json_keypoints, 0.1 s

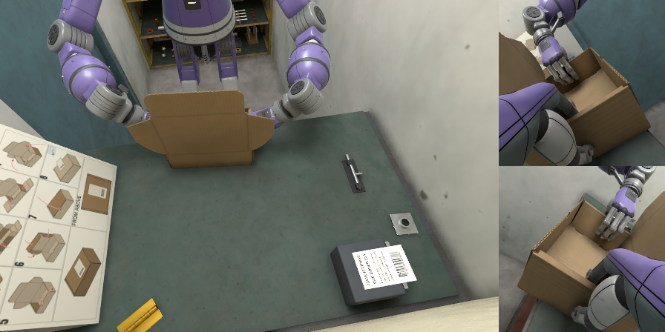R 462 -90 897, 0 2 -100, 9 100 2, 3, tips 16 39 123, 22 57 124, 4 58 123, -12 60 120. L 472 150 899, 0 -21 -98, -2 98 -21, 18, tips 16 -34 123, 20 -67 125, 4 -68 126, -12 -69 122. Base. Camera 979 122 1557, -53 2 -85, 8 100 -3
{"right": {"points": [461.9, -92.7, 1017.4, 461.1, -101.9, 897.2, 463.2, -78.6, 897.7], "thumb": [15.8, 39.4, 122.8], "index": [21.7, 57.3, 124.4], "middle": [4.4, 58.3, 123.1], "ring": [-12.1, 59.6, 119.5]}, "left": {"points": [471.0, 174.6, 1016.9, 471.2, 168.3, 895.5, 471.9, 131.2, 903.4], "thumb": [15.6, -34.4, 122.6], "index": [20.5, -66.8, 125.0], "middle": [4.4, -68.0, 125.7], "ring": [-12.2, -69.0, 121.6]}, "base": [0.0, 0.0, 0.000]}

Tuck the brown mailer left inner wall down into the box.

{"right": {"points": [461.5, -93.3, 1011.5, 460.8, -100.9, 891.3, 462.7, -81.0, 891.7], "thumb": [17.6, 68.4, 108.8], "index": [20.4, 43.7, 119.0], "middle": [4.6, 43.6, 114.4], "ring": [-11.6, 53.8, 116.9]}, "left": {"points": [471.0, 193.4, 1012.9, 471.9, 162.1, 896.7, 472.2, 143.2, 903.5], "thumb": [17.7, -52.9, 116.0], "index": [20.6, -52.6, 120.8], "middle": [4.4, -56.7, 121.5], "ring": [-12.1, -64.8, 120.7]}, "base": [-0.1, 0.0, 0.000]}
